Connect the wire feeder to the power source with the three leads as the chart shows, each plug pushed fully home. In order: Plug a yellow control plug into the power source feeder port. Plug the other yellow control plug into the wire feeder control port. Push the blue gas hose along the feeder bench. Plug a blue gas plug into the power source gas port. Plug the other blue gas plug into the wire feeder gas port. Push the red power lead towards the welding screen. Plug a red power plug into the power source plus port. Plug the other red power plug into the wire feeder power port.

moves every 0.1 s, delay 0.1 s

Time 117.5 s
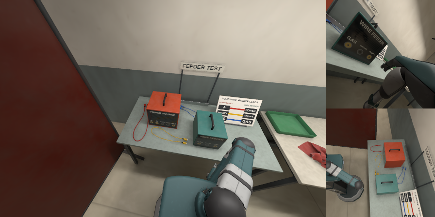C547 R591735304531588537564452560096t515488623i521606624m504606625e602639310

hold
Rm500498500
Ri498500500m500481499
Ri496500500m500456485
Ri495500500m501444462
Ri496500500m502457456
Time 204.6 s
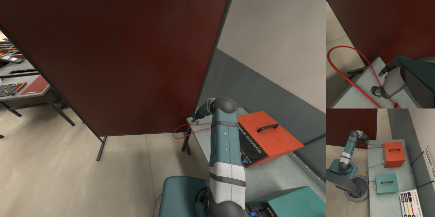C547 R581710399529595485479521595021t516522624i515571625m506544574e563585327

R553507504511498491500
R553507504511498490500
R552508503510499489500
R552508504509499489500
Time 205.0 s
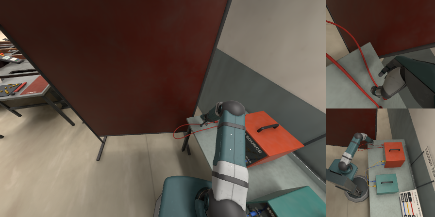C547 R603713401542591500479510597021t516522624i515571625m506544574e572590326

R552509504509499488500
R549508504508499488500
R545507504507499489500
R537506503506499490500
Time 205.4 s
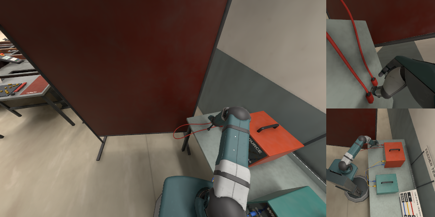C547 R624716404556582510479503598021t516522624i515571625m506544574e581598325

R528505502505500492500
R515502501
R506500500501500498500
hold
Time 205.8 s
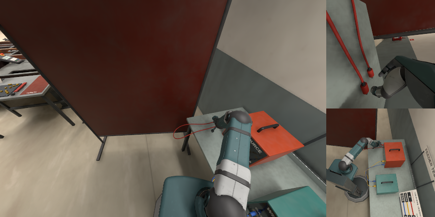C547 R632717404562577513479500598021t516522624i515571625m506544574e584602324

hold
R506506502500501501500
R513511504500503502500
R518515504499504503500
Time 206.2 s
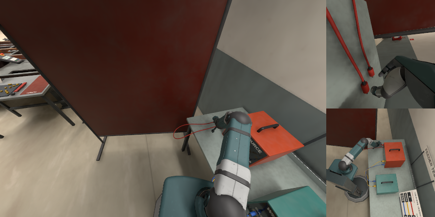C547 R635720405562578512481500598021t516522624i515571625m506544574e585606324

R519516504499504503500
R518518504500504502500
R515520504500503502500
R510519502500502501500
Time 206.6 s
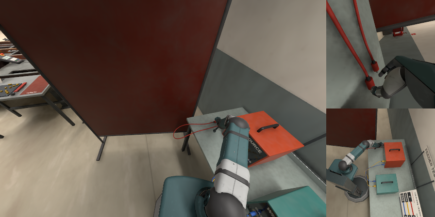C547 R642728406559580508486500599021t516522624i515571625m506544574e588617324

R505516501
R502513500
R501510500
hold
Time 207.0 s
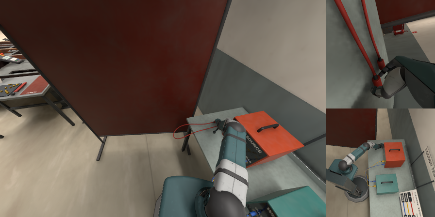C547 R644733407559580508487500599021t516522624i515571625m506544574e589624323

R500502500
R500500500
hold
Rt499504500i500496500
hold
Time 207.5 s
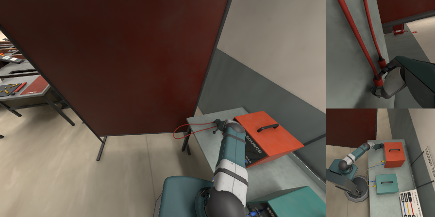C547 R644734407559580508487500599020t516522624i515571625m506544574e589624323

Ri500496500
Rt500503500i500496500
Rt500503500i500496500
Ri500496500
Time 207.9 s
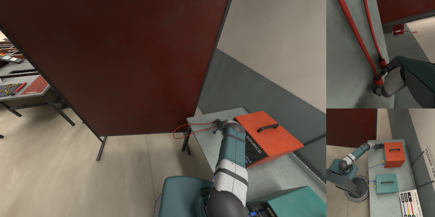C547 R644734407559580508487500599014t515526624i515566625m506544574e589624323

Rt500503500i500495500
Rt501504499i501495499
Rt502516496i503484495m500500497
Rt503527490i505474489
Rt503530488i505471487m500500497
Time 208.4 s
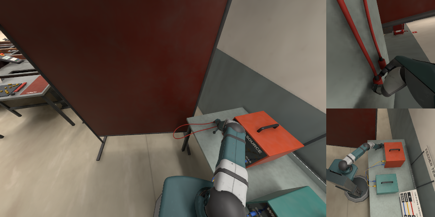C547 R644734407559580508487500599010t515529624i518563625m506544572e589624323

Rt503530488i503470486m500500497
Rm500500497
Rt505529488m500500497
Rm500500497
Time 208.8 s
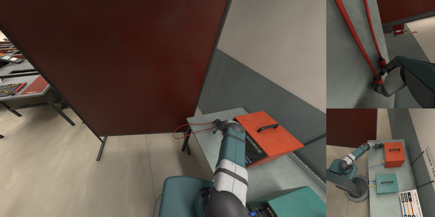C547 R644734407559580508487500599009t514530623i517563625m506544568e589624323

hold
R500499500t506529488m500500497
R499494500
R499488499m500500497
R498482499
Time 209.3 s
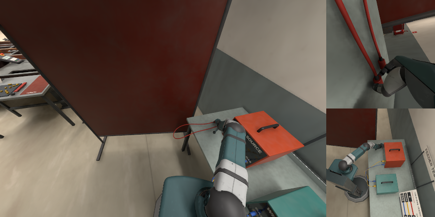C547 R643732407559580508487500599009t515530624i517563625m506544565e588622323

R498477499
R497470498m500501499
R494464496
R485460492500499500500
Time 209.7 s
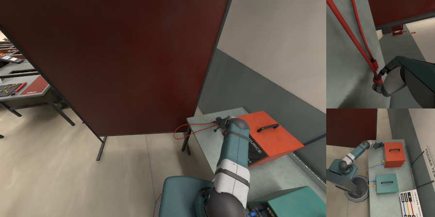C547 R642721406559580508487500599009t516530624i517563625m506544563e588609323

R475460487500497500500
R465468481499496500500
R460476475499496500500
R467484466
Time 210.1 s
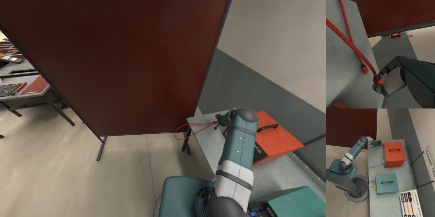C547 R630707400559580511482500598009t516530624i517563625m506545563e582588321

R478489457499500501500
R493496450497502501500t506529488
R503501448494503500500
R506506447490501500500
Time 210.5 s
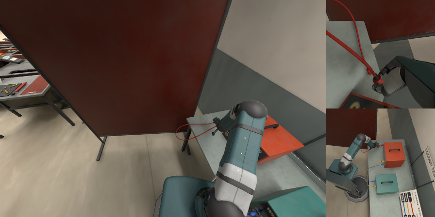C547 R623703381559580509483502598010t517530624i517563625m506545563e582577315

R507509448486500501500
R510519454486499501500
R513529464488500501500
R514534479492501501500
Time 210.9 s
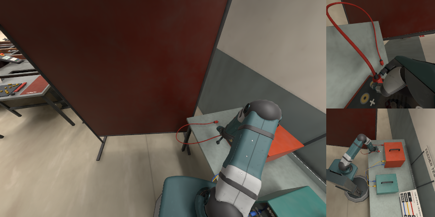C547 R626709361559581495483519597010t519529624i517563625m506545563e587577312

R514530494496501501500
R511524501t501529488i504471487
R508519502500501500500
R504511501
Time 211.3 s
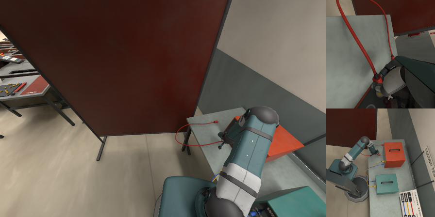C547 R630721358558581490484524596009t520530624i515563625m506545563e592586314

hold
hold
Rt500529488
hold
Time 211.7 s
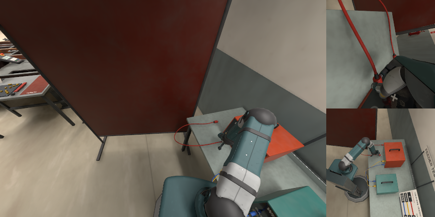C547 R631722358558581490484523596009t520530624i515563625m506545563e592587314

hold
hold
R503499501496496500500t500533486i507468484
R506499502491492499500t500535484i507465482
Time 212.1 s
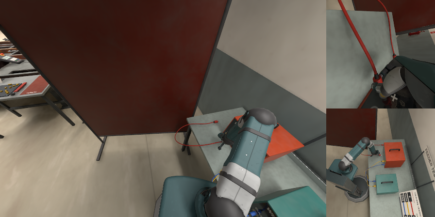C547 R631723358558581489484524596009t519530624i515563625m506545563e592587314

R507499502490491499500
R506499502490491499500
R506499502491491500500
R505499502492492500500
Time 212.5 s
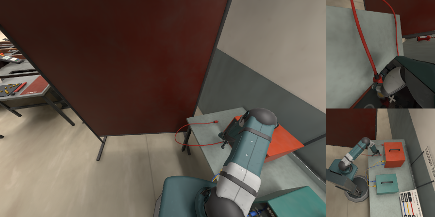C547 R634722359561578486472538588009t518530624i515563625m506545563e592587314

R506499502
R507499502498499500500
R507500501
R508500502t500535484
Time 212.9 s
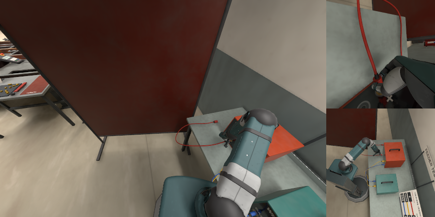C547 R637722359561577484467543584009t518530624i515563625m506545563e593588314

R508499502
R508499502
R507499502500500500500
hold
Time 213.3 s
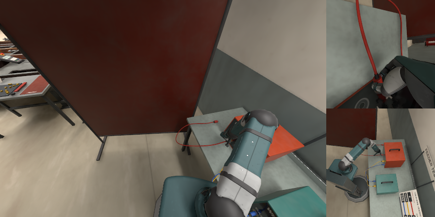C547 R639722360561577484467544584009t518530624i516563625m506545563e594589314

hold
Rt499535484i507464481
hold
R503500501
R504500502
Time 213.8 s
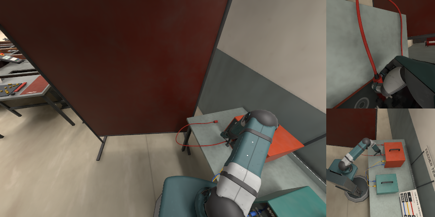C547 R639722360561577484467544584009t518530624i515563625m506545563e594589314

R507499503
R510499503500500499500
R512498503
R513498504500500499500t501535484
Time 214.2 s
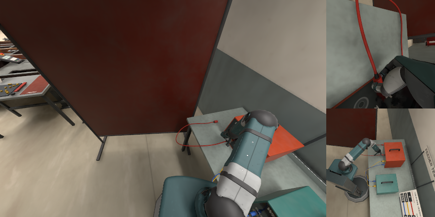C547 R641722360561577483467544583009t519530624i516563625m506545563e595590313

R513498504
R511499503
hold
hold
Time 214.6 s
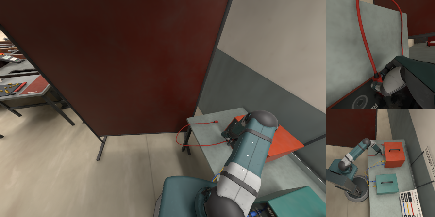C547 R642722361561577483467545583009t521531623i516564625m506545563e596590313

R505499501
R500500500
R498500499
R498500498501501500500
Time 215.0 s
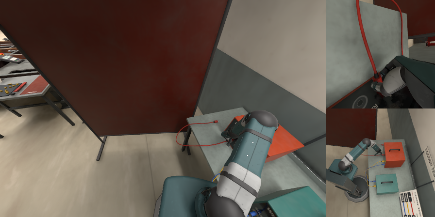C547 R641722361562577484466544583009t520531624i515563625m506545563e595590313

hold
R498500499
R498500499500500500500
hold
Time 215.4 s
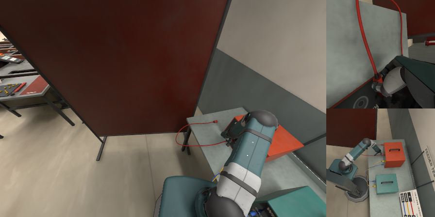C547 R640722360562577484467544584009t519530624i515563625m506545563e594590313

Rt501527489i505472488
R499500499t500510497i501490497
R500500500t500499500i500501500
R500500499t500497500i500503500
Rt500495500i500504500
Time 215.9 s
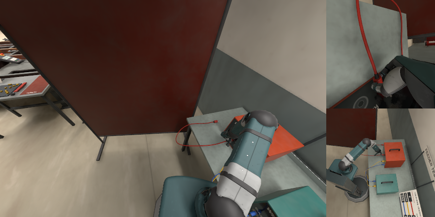C547 R641722360562577484467544584012t519528624i515566625m506545563e595590313

Rt498492500i500507500m500500502
R499499500t497494501i500506500m500498507
R495494501500499500500i500503500m500499509
R491488502t498500500m500499507
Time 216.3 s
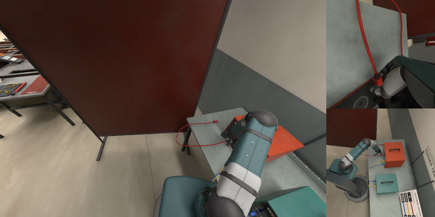C547 R640721360562577484467544583022t517521624i515573625m506543569e594589313

R486483502500498500500i500499500m500500505
R484477503500497500500
R481469504500496500500
R479462506501497500500m500501501
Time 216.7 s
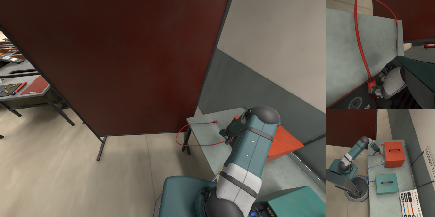C547 R633711362562577487463544582020t516522624i515572625m506543574e589579312

R480465518505499500500
R484473533509501499500
R489486546513504500500
R493497553515506501500
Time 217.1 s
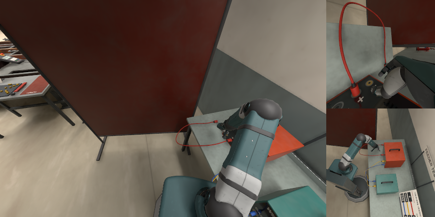C547 R627700375563578495465534587021t516522624i515572625m506544574e582573313

R494503555516506501500
R494506555517506502500
R495509555517505502500
R495514553515504502500
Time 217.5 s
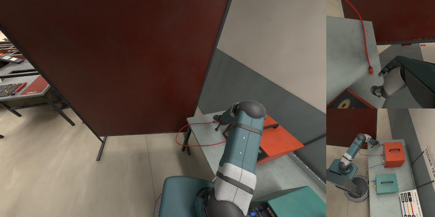C547 R625702398561579508472512595021t516522624i515572625m506544574e580584320

R495523545511502502500
R495531536507501501500
R496531525504500501500
R497526516502499500500
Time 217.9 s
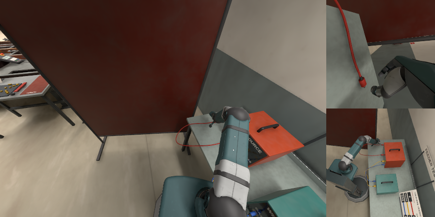C547 R624713414559579515474501597021t516522624i515572625m506544574e579602326

R498515508
R498506503
hold
hold
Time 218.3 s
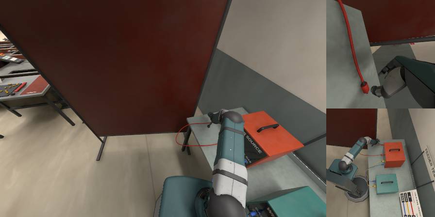C547 R623717416559579516474500596021t516522624i515572625m506544574e579607328

R506506502500501501500
R513512505500503501500
R518516506500503502500
R518517506500503502500
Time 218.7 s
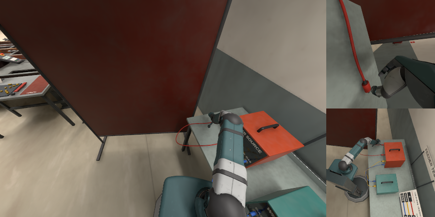C547 R628721418559580514477500597021t516522624i515572625m506544574e581613327

R517519506500503502500
R514521505500503501500
R509519503
R505516501
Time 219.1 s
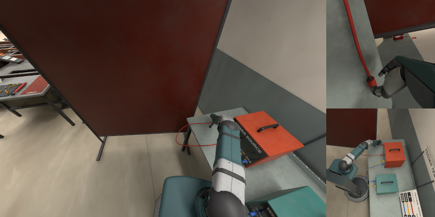C547 R634729419557581511480500598021t516522624i515572625m506544574e583627326

R502513501
R501510501500500500500
hold
R500502499
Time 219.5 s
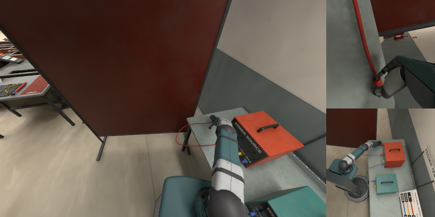C547 R635734420557581511481500598021t516522624i515572625m506544574e583633325

hold
hold
Rt499504500i500495500
hold
Ri500495500
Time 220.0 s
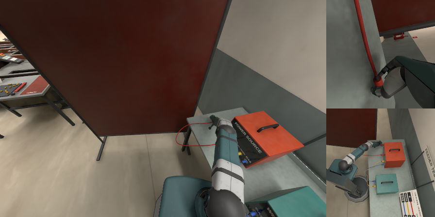C547 R635734420558581511481500598018t515524624i515570625m506544574e583632325

Rt500503500i500495500
Rt500503500i500495500
Rt500503500i500495500
Rt500503499i500495498
